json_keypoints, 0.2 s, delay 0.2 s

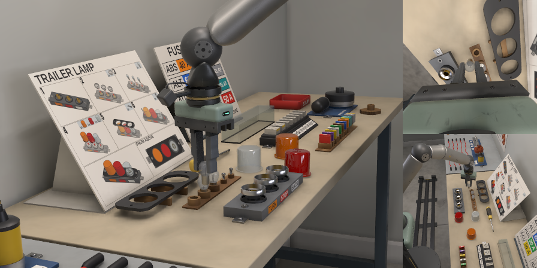R 339 -513 84, 0 0 -100, -29 -96 0, 23. Camera 1404 18 425, -87 -44 -23, -44 90 -4
{"arm": {"points": [339.1, -512.7, 203.9, 345.7, -492.3, 83.9, 333.1, -533.3, 83.9]}}

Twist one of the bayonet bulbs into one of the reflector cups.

{"arm": {"points": [330.7, -466.8, 212.5, 325.6, -448.8, 92.5, 336.0, -484.4, 92.5]}}
